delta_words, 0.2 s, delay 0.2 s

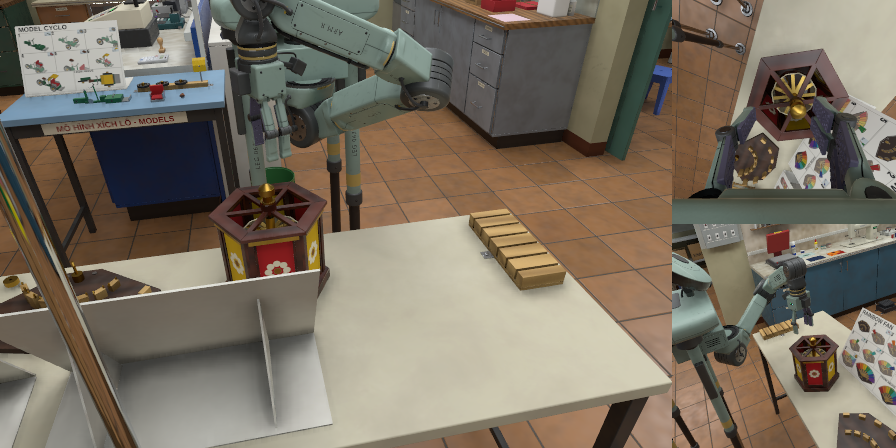R -134 343 806, 0 100 -1, 56 0 -83, 70. Base. Camera 644, -2 54 84, 100 3 0

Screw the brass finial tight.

R right 2 up 9 away 14 tipaway 0
